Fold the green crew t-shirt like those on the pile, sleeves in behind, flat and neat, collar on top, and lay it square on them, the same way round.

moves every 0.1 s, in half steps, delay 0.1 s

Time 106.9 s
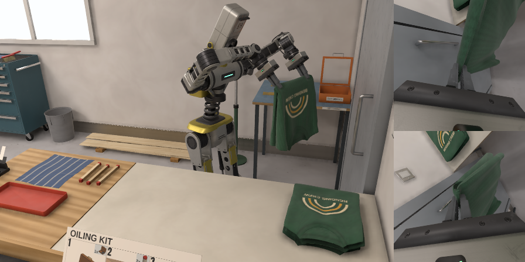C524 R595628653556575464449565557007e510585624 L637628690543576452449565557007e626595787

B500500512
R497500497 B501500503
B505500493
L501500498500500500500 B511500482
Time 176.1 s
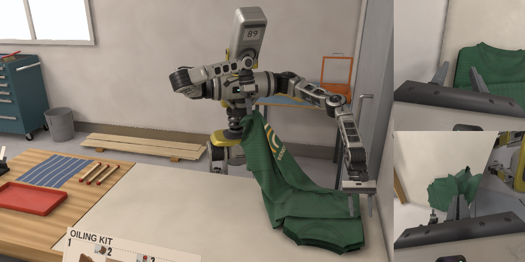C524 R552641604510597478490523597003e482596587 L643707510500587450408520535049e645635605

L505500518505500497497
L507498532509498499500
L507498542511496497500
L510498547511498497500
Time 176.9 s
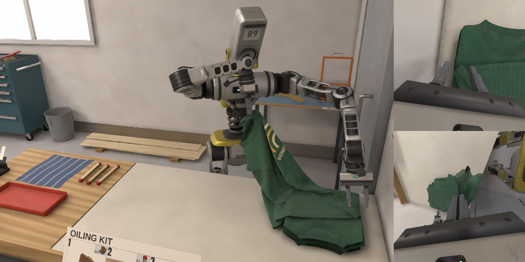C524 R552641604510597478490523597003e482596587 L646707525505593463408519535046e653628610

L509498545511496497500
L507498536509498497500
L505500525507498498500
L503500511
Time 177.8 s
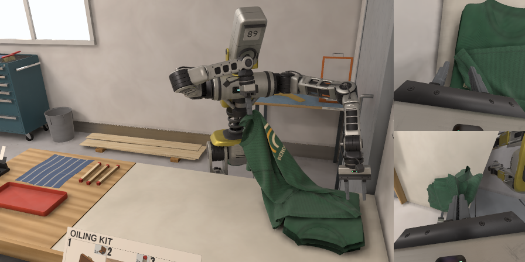C524 R552641604510597478490523597003e482596587 L648706535508595471408518535046e658624615

L499500497501490503500
L497500497501482504500e490494491
L495502496501476504503
L494502494500472506500
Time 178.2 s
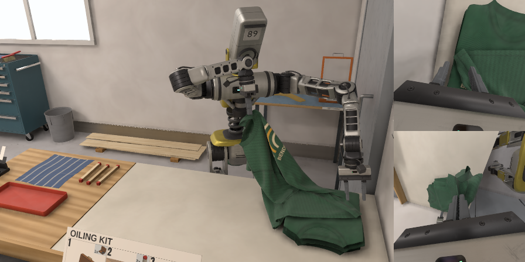C524 R552641604510597478490523597003e482596587 L647706534508596472405516526046e657624614

L496502494502468507500
L496504494502466507500
L496504494502466507500
L496506494500466506500
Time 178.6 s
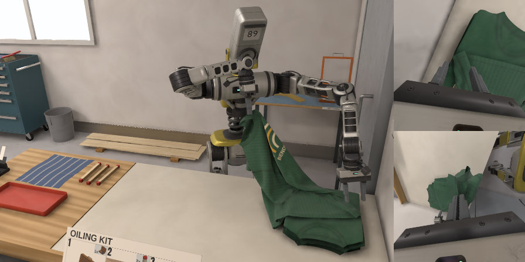C524 R552641604510597478490523597003e482596587 L646707533510596475401511502049e654624611

L497506495499466508503
L497508497501466509500
L497506495502466507505
L497508495502468507500
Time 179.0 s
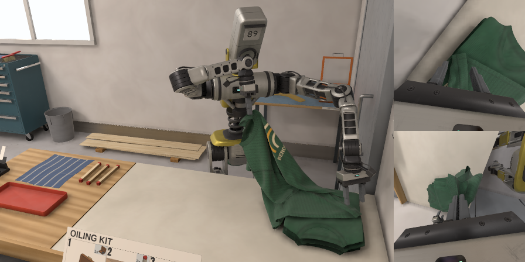C524 R552641604510597478490523597003e482596587 L645708532510597479403505477054e652626609

L497510495500468506500
L499510497500470506500
L499512497501474504500
L499522496501484503500
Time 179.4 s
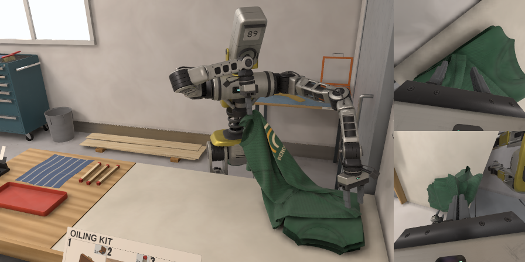C524 R552641604510597478490523597003e482596587 L645710531510598481411501455054e649628607

L500530494
L501534496
L501534498
L501528498
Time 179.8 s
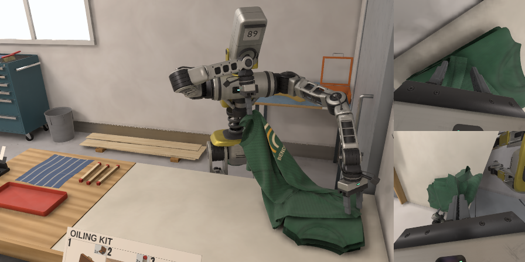C524 R552641604510597478490523597003e482596587 L645717530510598483413500451054e646632605

L501518496
hold
L500502500
L500502500500500500490
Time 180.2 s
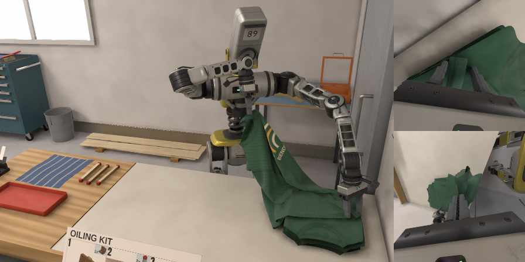C524 R552641604510597478490523597003e482596587 L645720530510598482413500451054e644635604

hold
hold
hold
L500502500500500500490
hold
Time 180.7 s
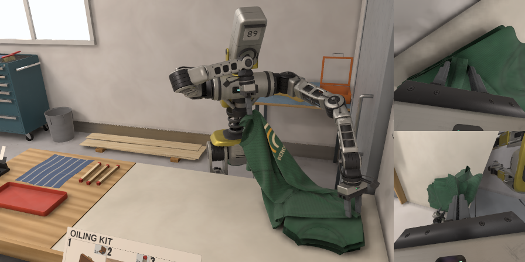C524 R552641604510597478490523597003e482596587 L645720530510598482413500451044e644635604

hold
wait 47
L500502500500500500490
hold
hold
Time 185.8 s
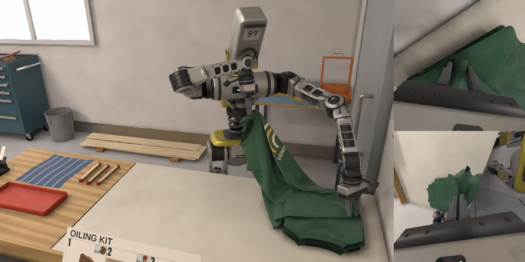C524 R552641604510597478490523597003e482596587 L645720530510598482413500451024e644635604

L502502501500500500497
hold
hold
L500502500500500500492
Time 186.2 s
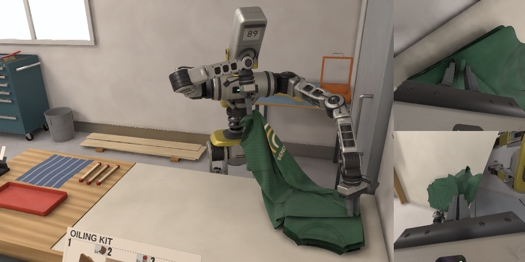C524 R552641604510597478490523597003e482596587 L645720530510598482413500451022e644635604

hold
L500502500500500500493
L500502500500500500493
hold
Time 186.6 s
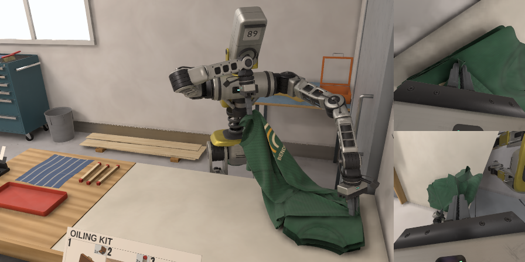C524 R552641604510597478490523597003e482596587 L645720530510598482413500451006e644635604

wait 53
R494496500 L499496502499498502500
R488494498 L497490501
R480490498497502501500 L496478501497496501500
R473486500 L491470501497494501500
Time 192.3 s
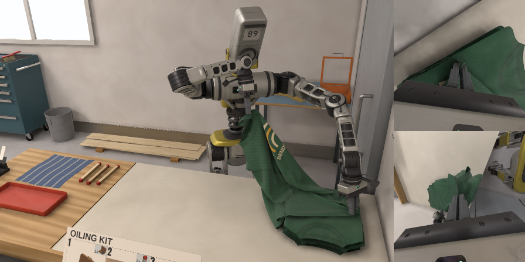C524 R551640604510597477490524597003e480596587 L645718530509598482413499450006e645634605

R465482499497502503500 L491460503497492503500
R458478495496502505500 L489452503497492503500
R451476490496502505500 L485444501494490504500
R445472489496502505500e445484528 L482436505494488504500e517452512
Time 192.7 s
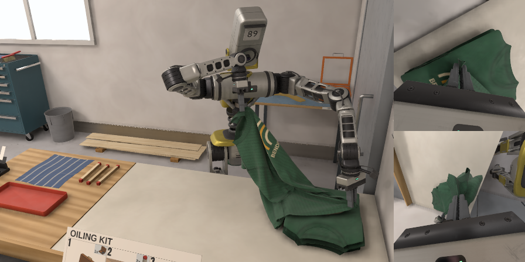C524 R543636603507596475491526596003e474595590 L642709530509598480416496445006e648628607

R440470485496502505500e437476541 L481428507494488504500e517448514
R437470482496504507500e433476546 L481424507494486504500
R435470479496504507500e437484547 L481424507494486504500
R436470475494504506500e440490548 L480422504494486506500
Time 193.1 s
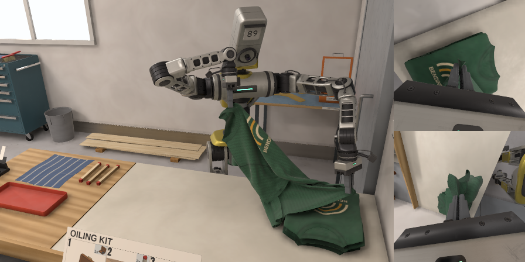C524 R530630600502596472492528596003e461592597 L638694531508597476422491438006e652618610

R440472472494502506500e445492547 L477420505494486506500
R440474470492502506500e450504538 L479418508492484506500
R440474466491502503500e450508543 L479418508489482507500
R437474461491502503500e450512543 L478416510487480506500
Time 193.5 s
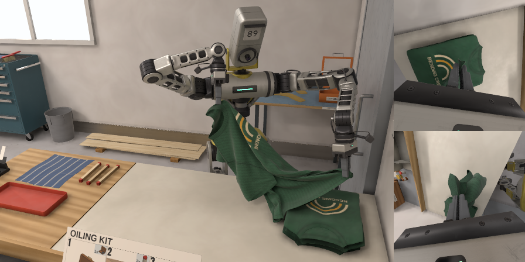C524 R516624593498594467492533594003e449591607 L634677533507595471430483430006e654609614

R434472456491500503500e457520537 L475414511487480506500
R436474452488500505500e461518536 L475414513487480506500
R437478448488502505500e466516535 L477416514487480508500
R440476445488502505500e472518527 L479414514487480508500
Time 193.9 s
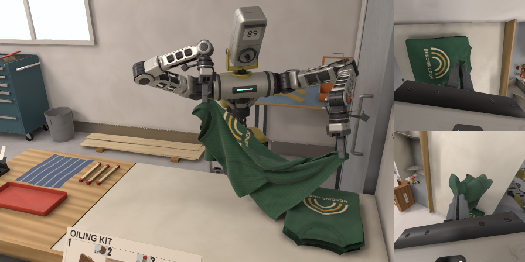C524 R503619583496592460491540591003e439594615 L629658535507592462443473423006e656600620

R444478440490500505500e480518517 L481416513489480507500
R449480437491500503500 L483416513489480507500
R459482432489500503500 L486418512487480508500
R468482431489500503500 L490422511487480508500
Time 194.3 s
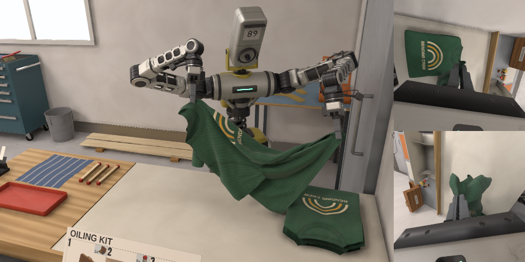C524 R491615570493589454490545589003e435598619 L624640538508589455457462418006e657593625

R473484426487498502500 L495424509487482506500
R475486421487496502500 L495426509486482506500
R476488417487494500500 L497426510486482506500
R479488415487494500500 L499428510486482506500e491470520
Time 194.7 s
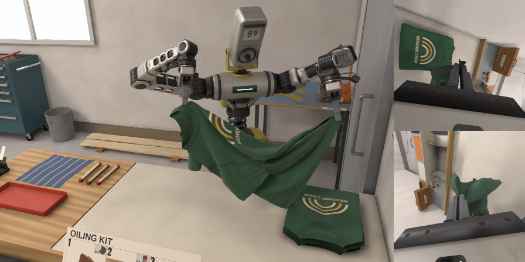C524 R485611554493584447488552584003e435600617 L623624541510584447470452418006e656587629

R478488417487494500500 L501432509488482505500
R479490422487496500500 L499440508488484505500
R483492429487496500500 L499448508488486505500
R487494437490496499500 L500456506491488503500
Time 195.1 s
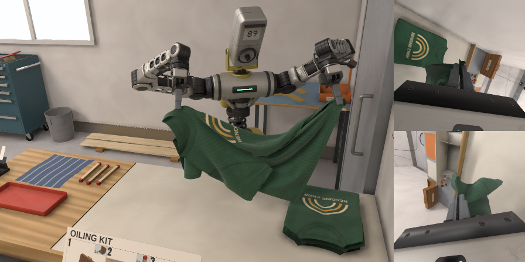C524 R480609537495580440485559579003e437601614 L623610542514579441483443420006e655582633

R489494448492496499500 L503462505493490502500
R490496459 L503470505493490502500
R493496468496498501500 L501478503
R497496478 L501486503497496501500
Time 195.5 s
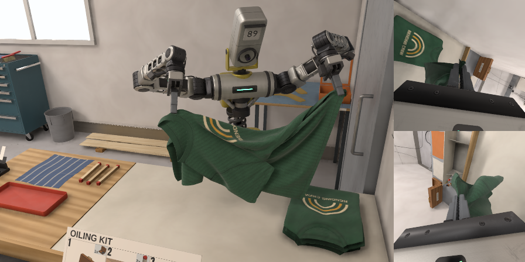C524 R478608526496577436483562576003e439601611 L623602544518576438490438422006e654580635

R497498489
R499500497498500499500 L500498500
hold
hold
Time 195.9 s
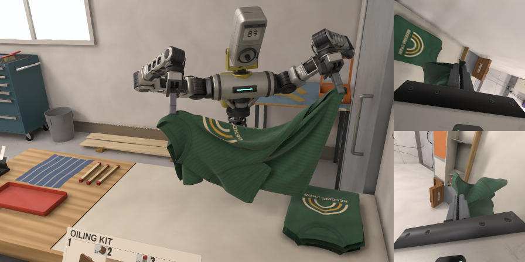C524 R477608524497576435482563575003e440601610 L624601544518576437491438422006e653579635

hold
hold
hold
hold
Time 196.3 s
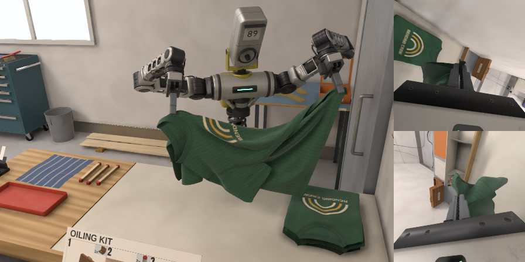C524 R477608524497576435482563575003e440601610 L624601544518576437491438422006e653579635

hold
hold
hold
hold
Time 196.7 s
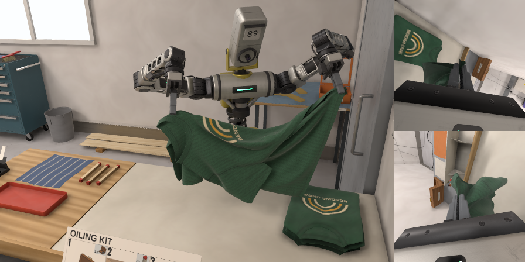C524 R477608524497576435482563575003e440601610 L623601544518576437491438422006e653579635

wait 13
B497500502
B489500508
B476500517
B464499526
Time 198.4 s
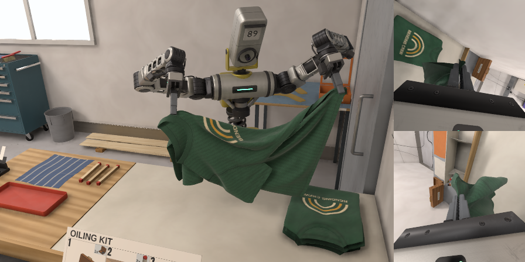C524 R478609525497576435482563575003e440601610 L624601545519576438492438422006e653579638

R502494507 L501494509 B453498533
L502496507 B445498539
B439498544
R501498503 B435498546
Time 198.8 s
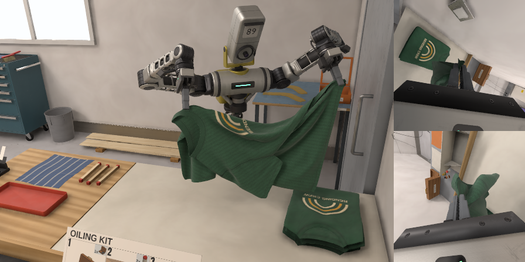C524 R490608538503576435475563573003e444601619 L633601572524576440499438421006e653579666

B434497547
B437497546
B442497543
B448498537
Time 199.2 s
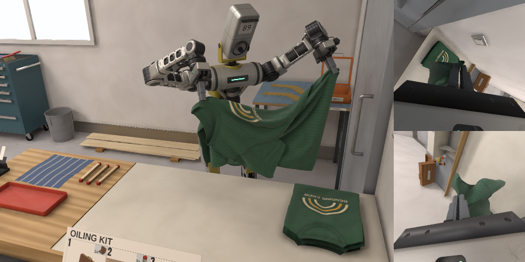C524 R504608559512576436465564569003e447601632 L642601613532576443510438422006e648579709

B456499531
B467499524
R499500497 L499502496 B480500515
R497504495 B492500505
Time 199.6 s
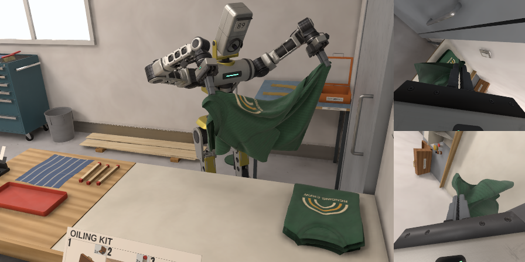C524 R512608575519576437458564565003e449601642 L643601642538576447517438424006e641579737

L501504492 B499500495
B501500484
B501500471
R496496501 L497498501 B500500460
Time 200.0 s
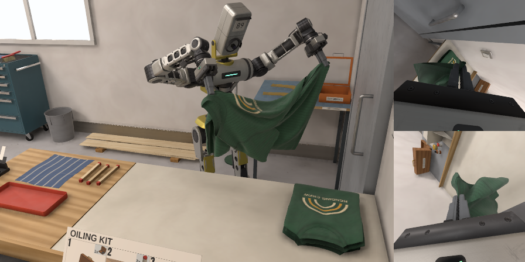C524 R510609576518576438459563566003e446602645 L642601641537576447517438423006e640579738

R496498501 L496498499 B499500450
B499500441
R497500501 B499500434
B500500428
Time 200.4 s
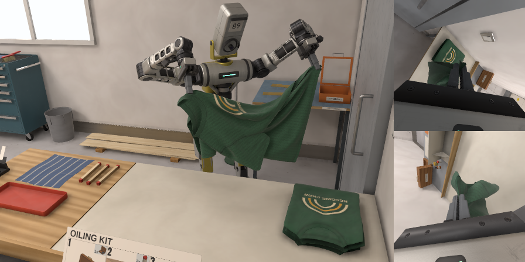C524 R486608580509576436469563571003e434602658 L626601626529576442506438422006e639579721

B500500424
L498500499 B500500421
B500500421
R499498502 B500500423
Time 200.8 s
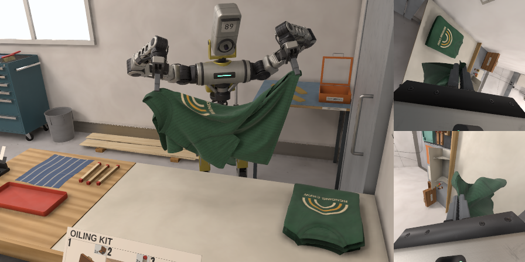C524 R451608594494576435485563576003e417602681 L598601607516576437488438422006e632579697

R499498502500502500500 B500500426
B500500431
L502498501 B500500438
B500500446
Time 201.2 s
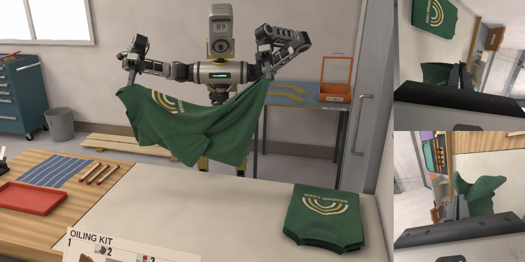C524 R420608615480576438503564577003e407602707 L567601595501576435471438427006e619579675

R503500499 B500500456
L502500501 B500500466
B500500478
R503500499 L504500501 B500500490
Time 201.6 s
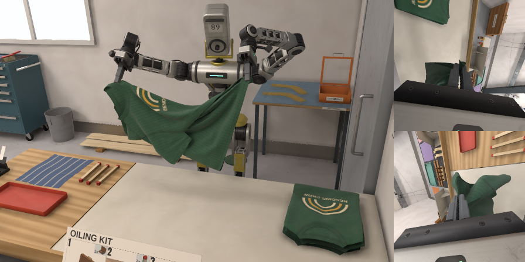C524 R404608631471576442513564576003e404602724 L547601591492576435461438432006e610579664

R503500497 L504500499 B506500498
L504500499 B519500500
B534500500
B547500500
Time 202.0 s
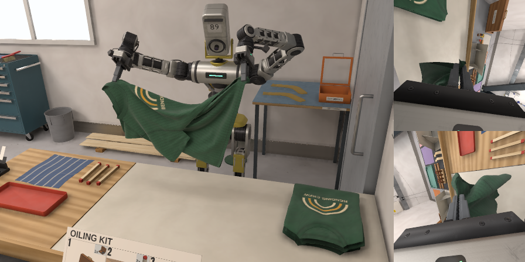C524 R402608631470576442515564575003e403601723 L544600589491576435460438433006e608579659

B555500500
B558500500
B555500500
B548500500
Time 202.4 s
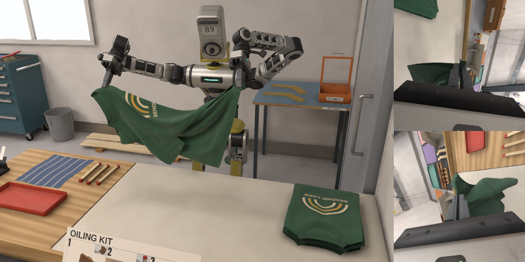C524 R395608608470576442515563576003e396601702 L537601567491576436460438432006e601579638

B536500500
B521500500
hold
R502494507498498499500
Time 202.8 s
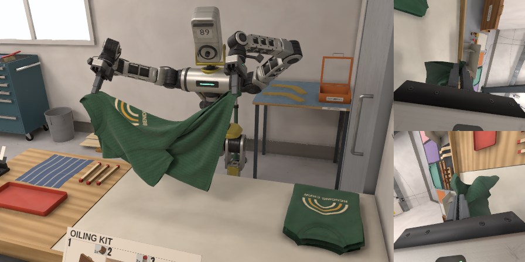C524 R390609592470576443515563576003e391601686 L532602550491576436460438432006e596579622

hold
R500500500500500500500
R499504497
hold
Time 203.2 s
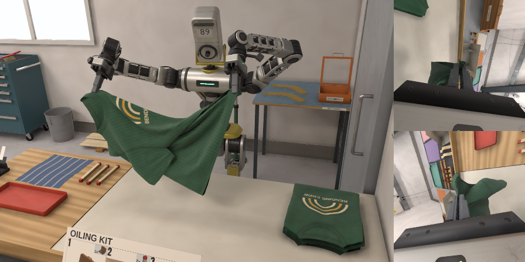C524 R391608593471576442514564576003e391602686 L532601552491576436460438432006e597579623

hold
hold
hold
hold
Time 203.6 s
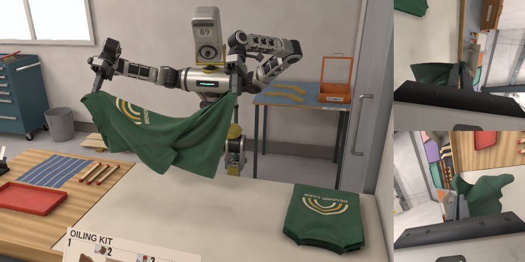C524 R390608593471576442514564576003e391602686 L532601551491576436460438432006e597579623

hold
hold
hold
hold
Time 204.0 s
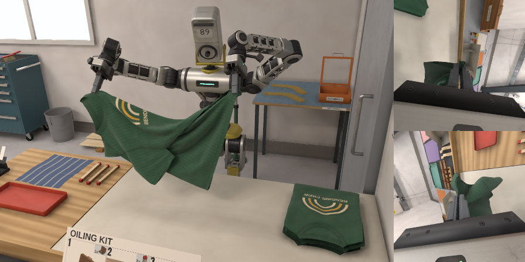C524 R390608593471576442514564576003e391602686 L532601551491576436460438432006e597579623

hold
hold
hold
hold
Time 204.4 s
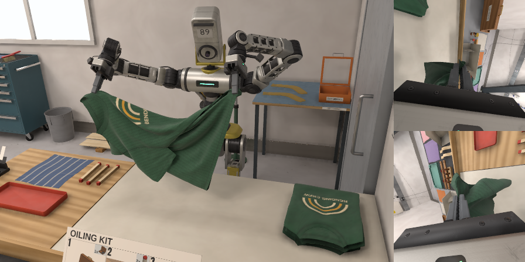C524 R390608593471576442514564576003e391602686 L532601551491576436460438432006e597579623

hold
hold
hold
hold
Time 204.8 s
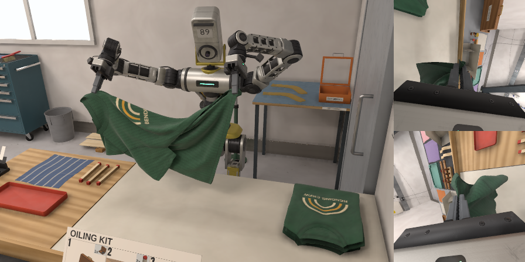C524 R390608593471576442514564576003e391602686 L532601551491576436460438432006e597579623

hold
hold
hold
hold
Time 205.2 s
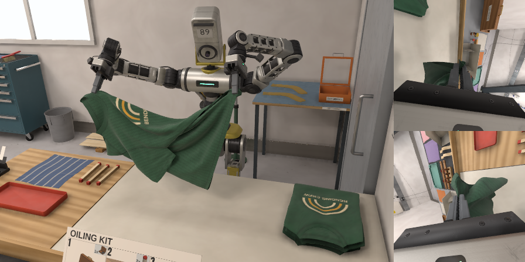C524 R390608593471576442514564576003e391602686 L532601551491576436460438432006e597579623

hold
hold
hold
hold
